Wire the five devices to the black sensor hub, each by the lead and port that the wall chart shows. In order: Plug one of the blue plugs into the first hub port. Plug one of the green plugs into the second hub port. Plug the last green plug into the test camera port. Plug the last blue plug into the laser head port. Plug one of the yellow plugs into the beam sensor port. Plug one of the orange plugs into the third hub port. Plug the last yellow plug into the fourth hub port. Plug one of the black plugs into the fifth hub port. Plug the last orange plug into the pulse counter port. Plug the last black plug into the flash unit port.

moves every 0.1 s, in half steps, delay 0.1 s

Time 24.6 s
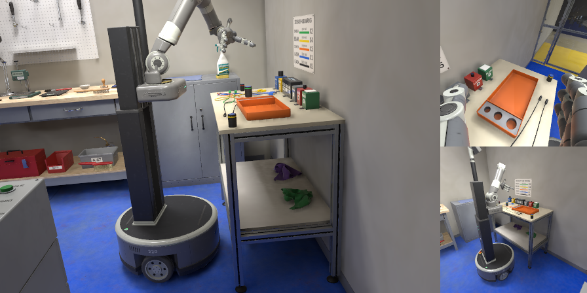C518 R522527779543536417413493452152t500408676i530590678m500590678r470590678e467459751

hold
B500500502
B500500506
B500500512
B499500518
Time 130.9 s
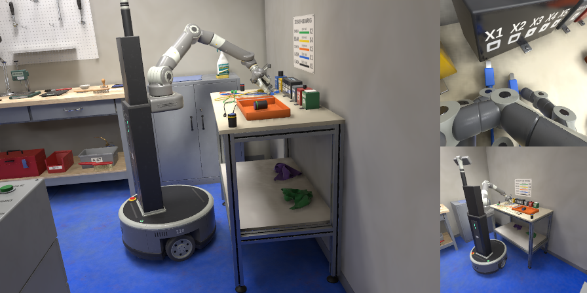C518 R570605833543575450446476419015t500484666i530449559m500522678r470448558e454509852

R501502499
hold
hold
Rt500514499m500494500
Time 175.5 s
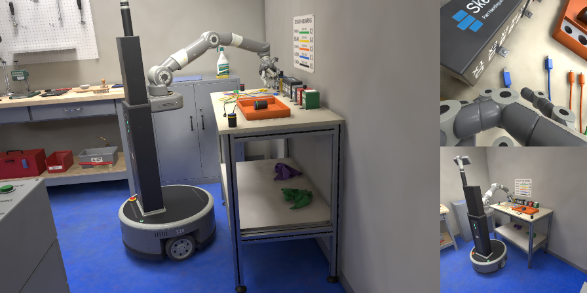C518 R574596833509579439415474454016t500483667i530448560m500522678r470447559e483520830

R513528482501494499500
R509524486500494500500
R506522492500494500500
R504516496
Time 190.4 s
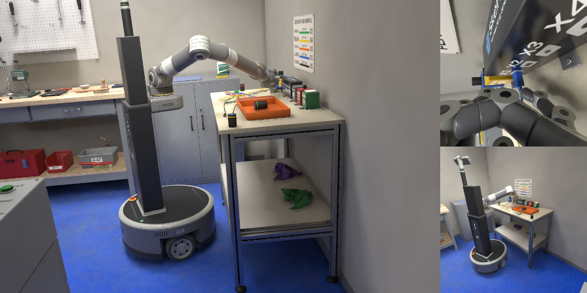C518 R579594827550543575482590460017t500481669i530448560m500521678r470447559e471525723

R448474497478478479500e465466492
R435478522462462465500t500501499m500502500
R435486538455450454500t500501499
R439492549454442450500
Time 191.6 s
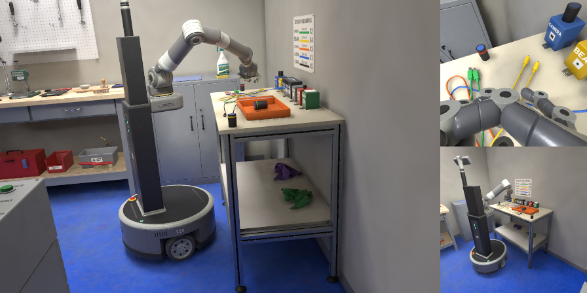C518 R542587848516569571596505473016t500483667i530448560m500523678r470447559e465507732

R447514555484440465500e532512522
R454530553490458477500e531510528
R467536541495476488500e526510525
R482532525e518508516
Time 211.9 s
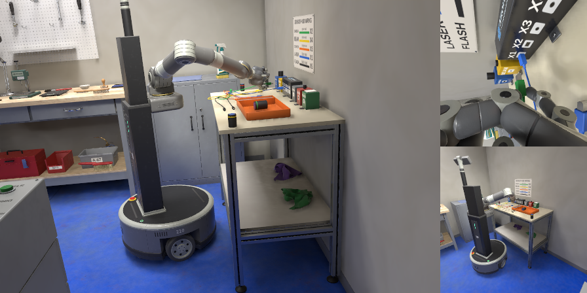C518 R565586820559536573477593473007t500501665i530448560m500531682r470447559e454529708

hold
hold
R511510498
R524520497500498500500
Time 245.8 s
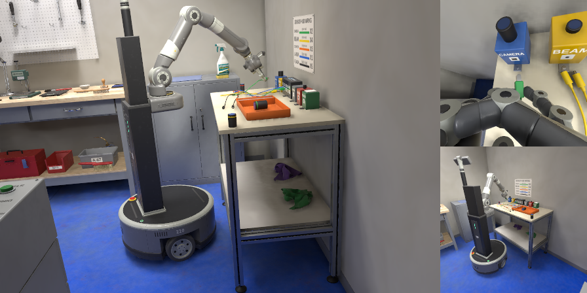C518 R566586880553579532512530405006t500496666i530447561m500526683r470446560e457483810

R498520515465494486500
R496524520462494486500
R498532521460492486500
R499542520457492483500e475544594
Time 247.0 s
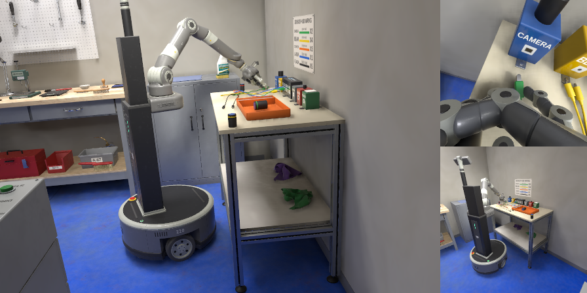C518 R566604887567574498523476406006t500496666i530447561m500526683r470446560e449499846

hold
hold
R500504500
R500506500
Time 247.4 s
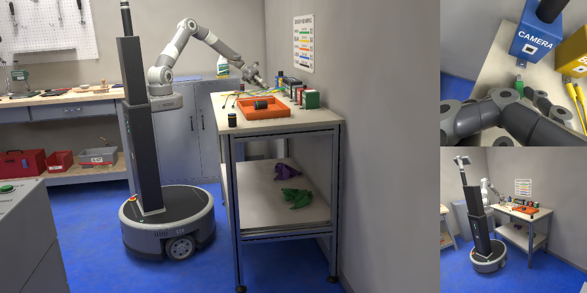C518 R566605887567574498523476406006t500496666i530447561m500526683r470446560e449499847

R500508500
R500508500
hold
hold
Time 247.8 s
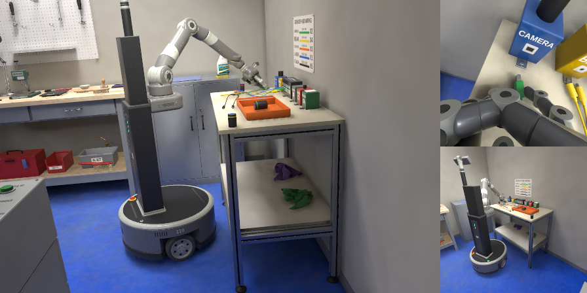C518 R566605887567574498523476406006t500497665i530447561m500527683r470446560e449499847

R499506499500500500500t500490503i500500499m500504498r500500499
Rt500486502i500500499m500508498r500500499
Rt500488500i500501500m500508498r500501500
Rt500488500i500501500m500507498r500501500
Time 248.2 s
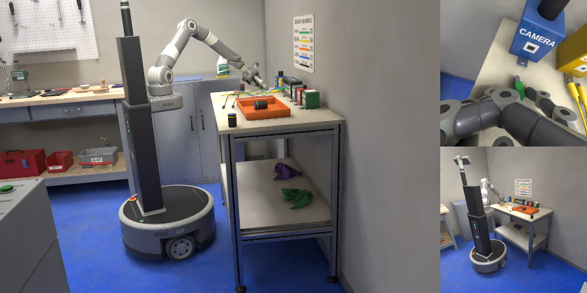C518 R566606888567574498523476406019t500489667i530447561m500531681r470446560e449500847

Rt500488499i500501500m500495497
Rt500488499i500500499m500491498
Rt500488498
Rt500493498
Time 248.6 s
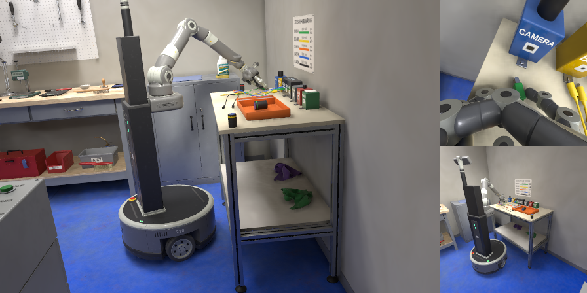C518 R566606887567574498523476406027t500478665i530447561m500528678r470446560e449500847

Rt500500498m500498500
Rt500507499
Rt500506499
hold
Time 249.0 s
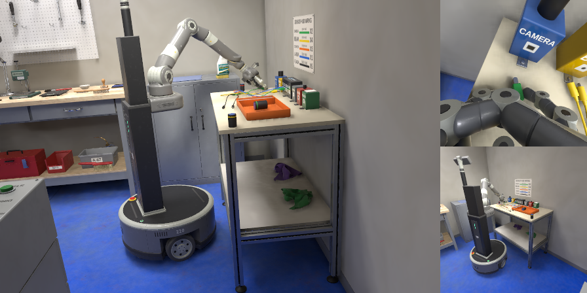C518 R566606887567574498523476406024t500478662i530447561m500525678r470446560e449500847

Rt500502500
R497500497t500502500
R496498493499498501500t500503499
R496498493497498503500t500503499
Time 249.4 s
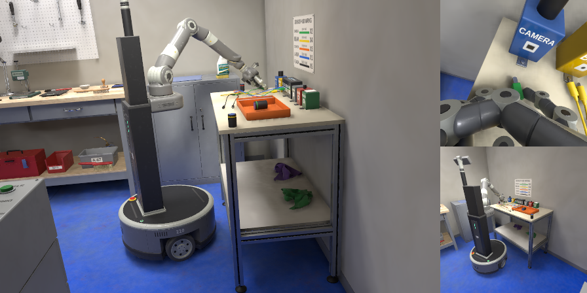C518 R566606887567574498523476406021t500480662i530447561m500525678r470446560e449500847

Rt500503499
hold
hold
hold
Rt500509499m500492500
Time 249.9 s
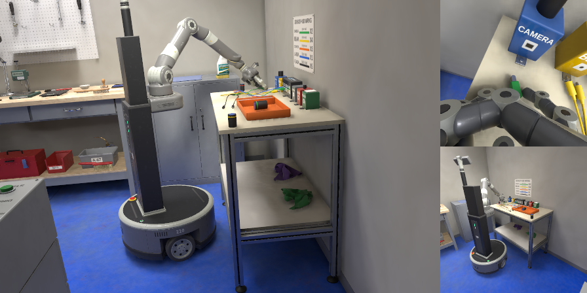C518 R565606886566575498524475406018t500484661i530447561m500525678r470446560e449499846

Rt500515500
Rt500514502m500493500
Rt500514502m500493499
Rt500514501m500486496
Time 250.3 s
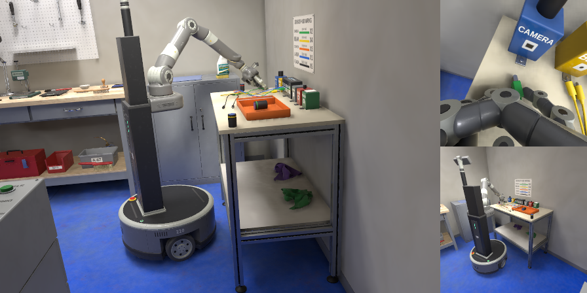C518 R565606886567575498524475406008t500493664i530447561m500524680r470446560e449499846

Rt500516498m500482495
Rt500518493m500481494
Rt500515490
Rt500507494
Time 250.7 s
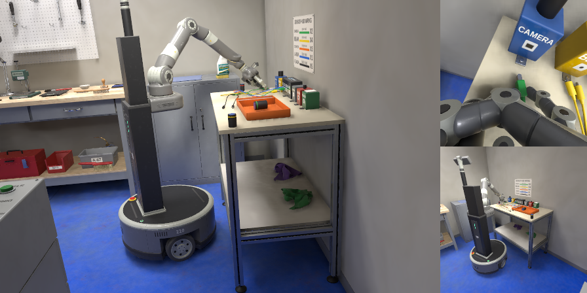C518 R565606886567575498524475406007t500501667i530447561m500531682r470446560e449499846

hold
hold
hold
R499494501
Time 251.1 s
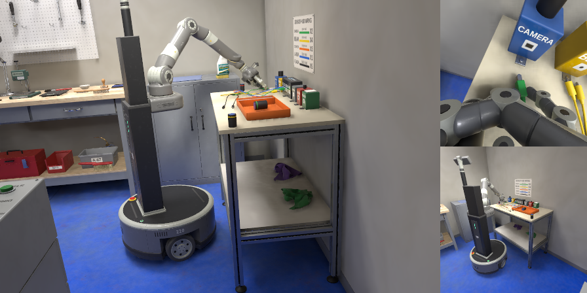C518 R565606886567575498524475406007t500500666i530447561m500530682r470446560e449499846

R500484503
R498468504504500502500
R500458506510504505500
R501452501526510514500
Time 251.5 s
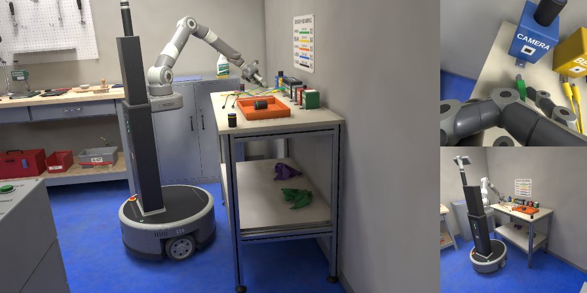C518 R565601887566575499524478406007t500499666i530447561m500530682r470446560e449497844

R503454503544516522500
R506460497553518522500
R504474496554516521500
R503484494550516519500
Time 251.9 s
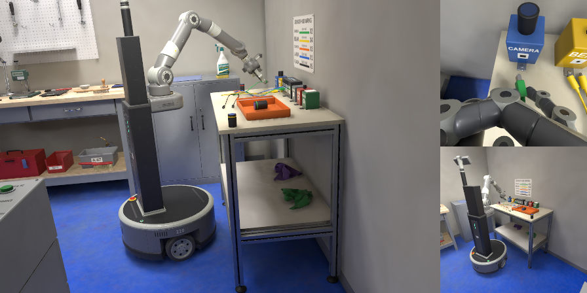C518 R565592888556581517513512402007t500499666i530447561m500530682r470446560e454489830

R505488493546514515500
R503492494543512512500
R505494493541512512500
R505496493539512510500
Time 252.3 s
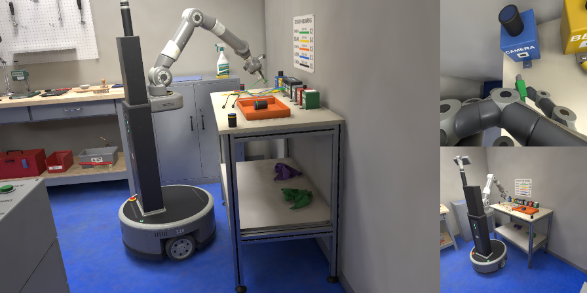C518 R566590887550577538499545411007t500499666i530447561m500530682r470446560e461486813

R503500494538510506500
R503502494538510506500
R503502492538512506500
R503504492538512506500
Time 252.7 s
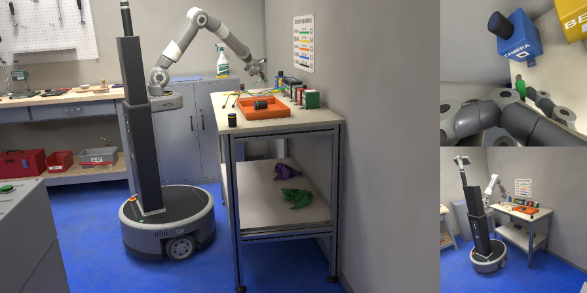C518 R567589886551567554488567427007t500499666i530447561m500530682r470446560e468488797

R503504494538510503500
R503504494538510503500e552564397
R505508493540512502500
R504512496541512500500
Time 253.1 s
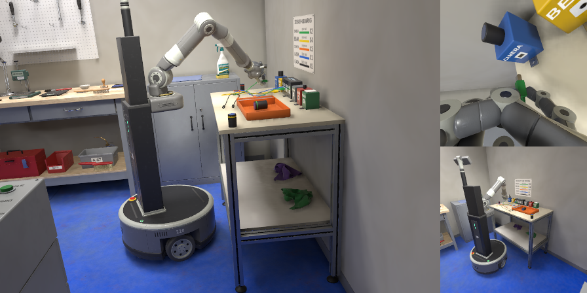C518 R567590885554552566480584449007t500499666i530447561m500530682r470446560e479497776

R513516496538510500500
R527520497527506500500
R531522501516504499500
R528516504
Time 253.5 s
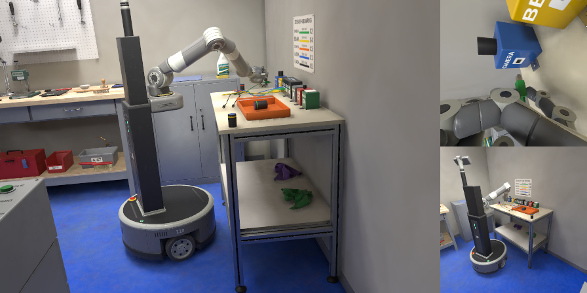C518 R571593884559537572477593471007t500499666i530447561m500530682r470446560e489517760

R523510501
R514506501
R508504500
hold
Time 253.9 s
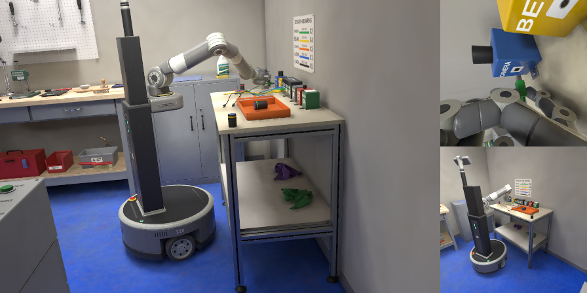C518 R576595885559536572477593473007t500499666i530447561m500530682r470446560e492524759

hold
hold
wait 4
R503502503496504496500
R507502505492508494500
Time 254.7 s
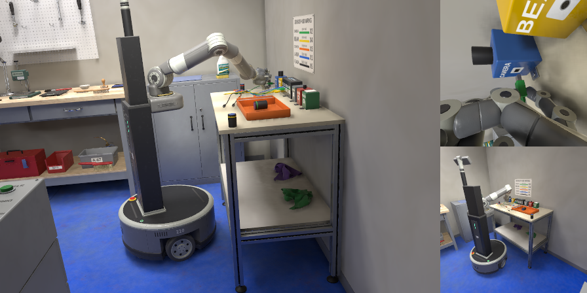C518 R576595885559536572477593473007t500499666i530447561m500530682r470446560e493524759

R510500505
R511498500499502499500
R510500499501502499500
R506500500503502500500
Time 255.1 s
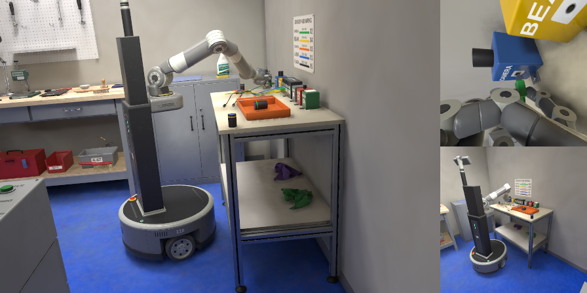C518 R578596885563536569479593470007t500499666i530447561m500530682r470446560e492521763

R503500500506500500500e506520486
R506500497511500500500e509534478
R506502497513500499500
R504502499510500499500
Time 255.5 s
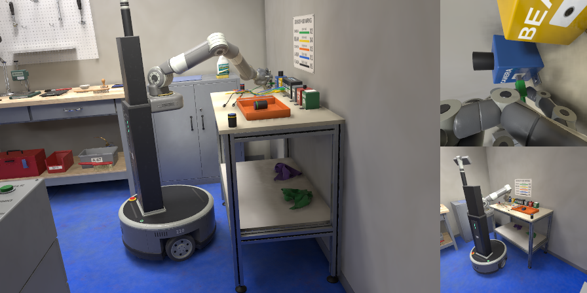C518 R579596885563533570478594475007t500499666i530447561m500530682r470446560e494525761

R506500500503500500500
R507500502497500500500
R507500502494500500500
R507498502494500500500
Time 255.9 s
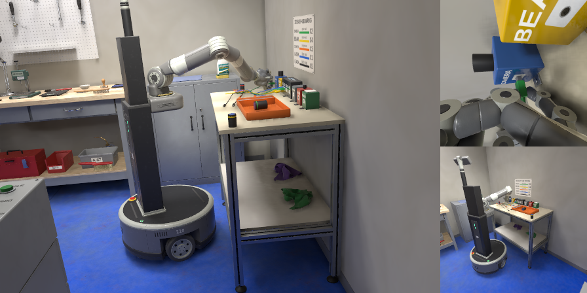C518 R579596885563531571478595477007t500500666i530447561m500530682r470446560e494528759

hold
hold
R506500500
hold
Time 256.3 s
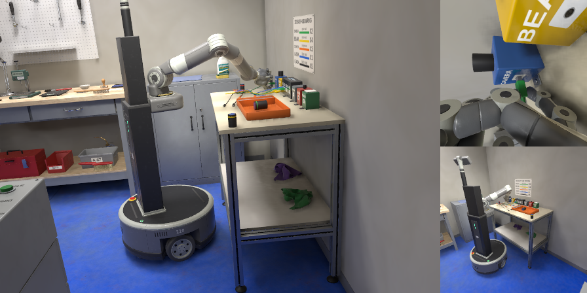C518 R580596885563533570478594475007t500500666i530447561m500530682r470446560e494526761

hold
R508500500
R511500500
R511500500501500499500
R508500500
R511500500
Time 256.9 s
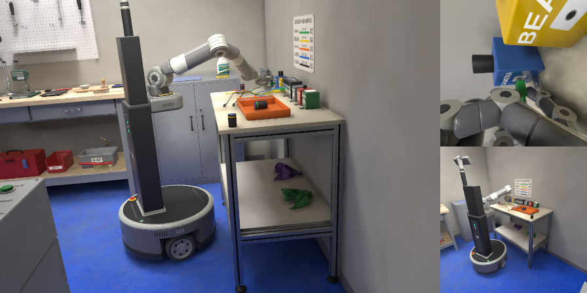C518 R580596885563533571478594475007t500500666i530447561m500530682r470446560e494527760

R511500500499502499500
hold
hold
hold
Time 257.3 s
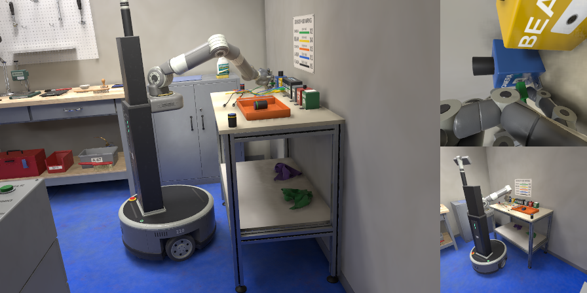C518 R581596885563533570478594475007t500500666i530447561m500530682r470446560e494526761

hold
Rt500477509m500504500
Rt500483504m500508498
Rt500488500m500508498
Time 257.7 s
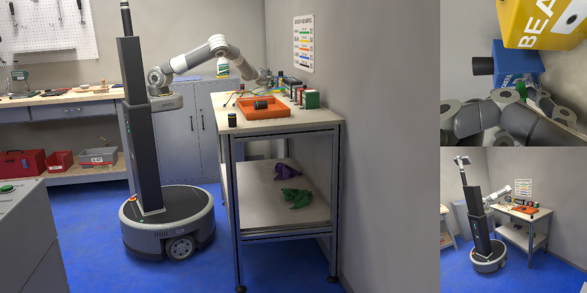C518 R581596885563533570478594475009t500497667i530447561m500530682r470446560e494526761

Rt500490499m500508497
Rt500498498m500501498
Rt500501499m500498498
Rm500496499
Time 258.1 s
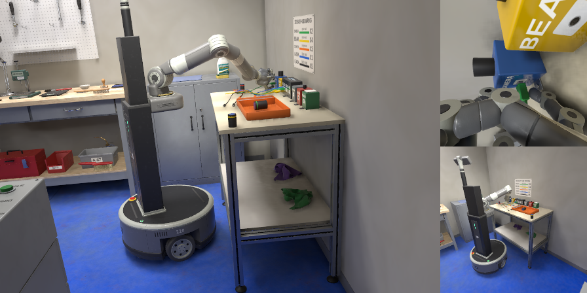C518 R582595885563533570479594475031t500482669i530447561m500536679r470446560e494527761

Rm500495500
Rm500498501
Rt500501500
Rm500501501
Rm500501501
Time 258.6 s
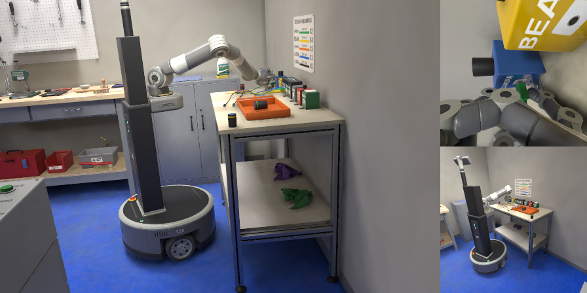C518 R582596885563533570479594475025t500485668i530447561m500533679r470446560e494527761

R499500501499498499500
R491500502494496500500
R483502502493494501500t500501500m500500499
R479502503490490501500t500501499
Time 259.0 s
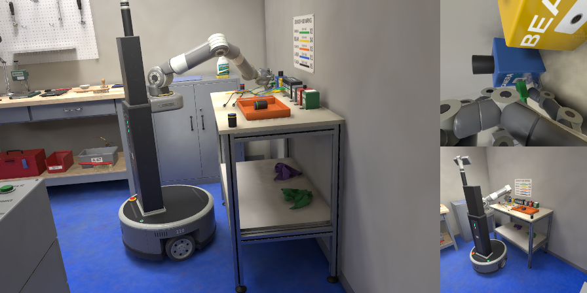C518 R581595886562534571480594472026t500485668i530447561m500535680r470446560e494525762

R483504502486490499500
R486502502489490500500t500501499
R490500501490492501500m500501499
hold
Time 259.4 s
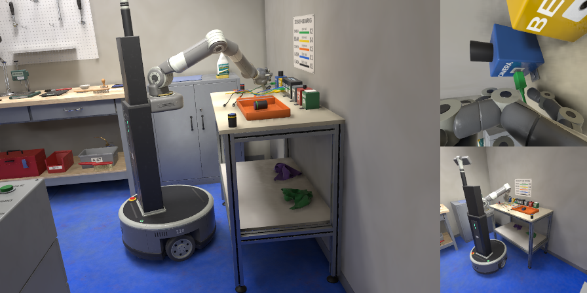C518 R577596886557540572482591463024t500487667i530447561m500534678r470446560e492521763

R499500501497498500500
hold
Rm500501501
Rt500513497
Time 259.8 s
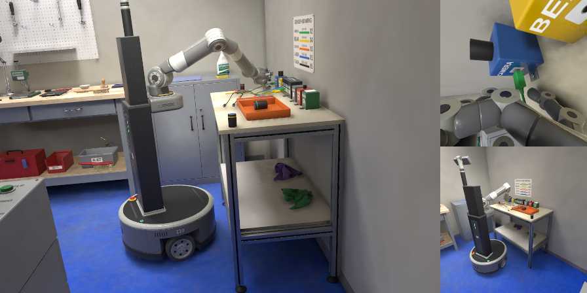C518 R576596886556542572483590461024t500487667i530447561m500534678r470446560e491519764

Rt500514496m500492502
Rt500512497m500483495
Rm500484495
hold
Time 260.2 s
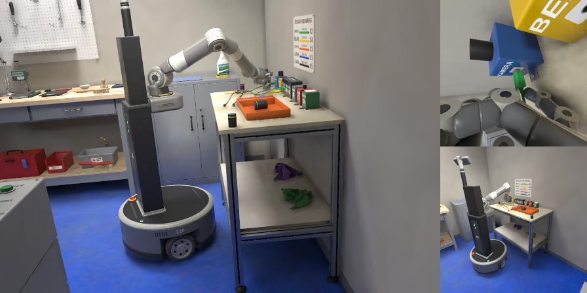C518 R576597886556542572483590461001t500499663i530447561m500524677r470446560e491519764

Rt500504497m500494498
Rt500505495
Rt500504495
hold
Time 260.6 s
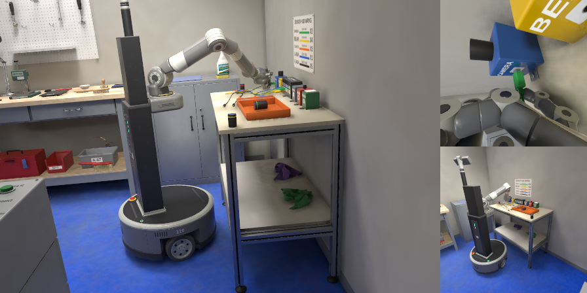C518 R576596886556542572483590461000t500500663i530447561m500523676r470446560e491519764

Rt500503495
Rt500504495
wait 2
R504500499
R508500500
R511500500
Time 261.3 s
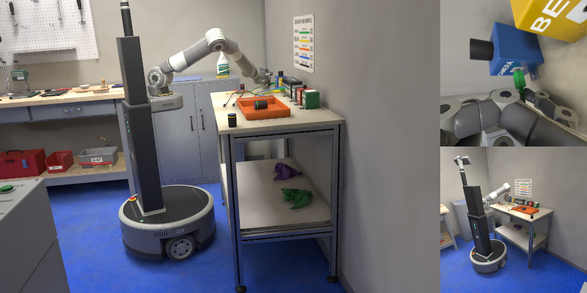C518 R577596886556542572483590461000t500501659i530447561m500523676r470446560e492519764

R513500502
R515500502t500500506
R518498502t500500508
R518498502t500499508
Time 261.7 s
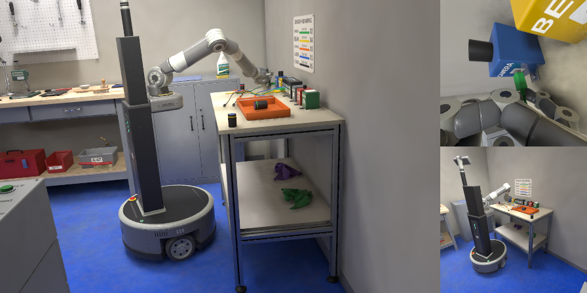C518 R577597887555542572482590461000t500502658i530447561m500525676r470446560e492519765

R520498501
R521502499t500498503
R523502498t500496500
hold
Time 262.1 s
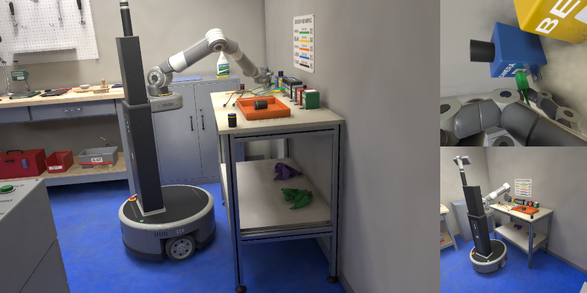C518 R578596888555542572482590461000t500504661i530447561m500528677r470446560e492519766

R521502499
hold
Rt500500499
Rt500502498
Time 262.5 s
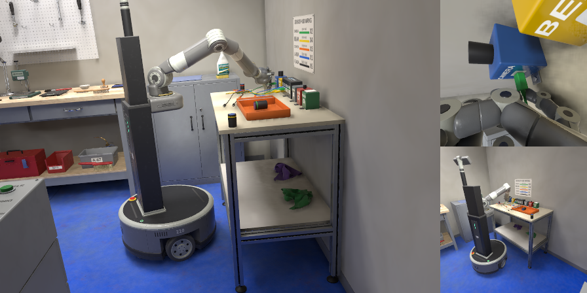C518 R579597888555543572482590461001t500501660i530447561m500525676r470446560e493520766

Rt500490504m500496502
Rt500485505m500492502
Rt500486503
Rt500486503m500492502
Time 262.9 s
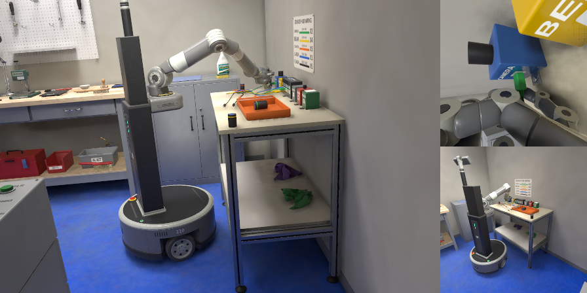C518 R579597888555543572482590461003t500497660i530447561m500524678r470446560e493520766

Rt500486503m500493501
Rt500489504i500500499m500490498
Rt500496503i500500499m500493496
Rt500502500i500501500m500498497
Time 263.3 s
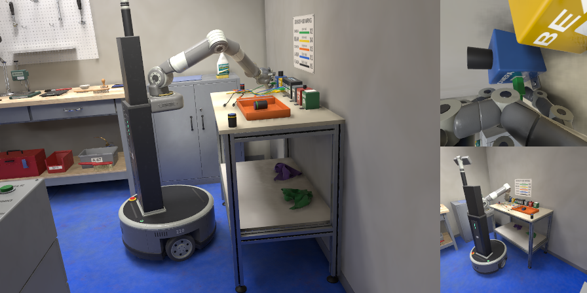C518 R581597887556542572482590461018t500482663i530447561m500523681r470446560e493521766

Ri500501500m500501498
Ri500501500m500501497
Ri500500499m500499497
Rt500501500m500495497
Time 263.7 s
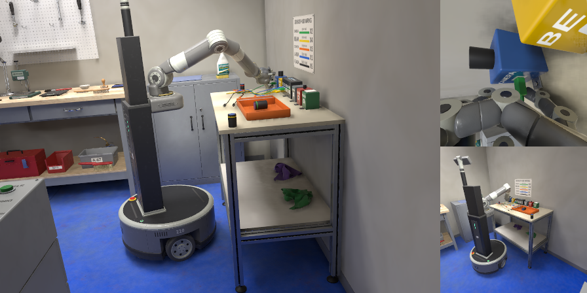C518 R581597888556542572483590461020t500484663i530447562m500527679r470446560e493521766

Rt500501501m500489496
R499498499t500500501m500485496
R495494494t500500501m500487498
R492490488t500500501
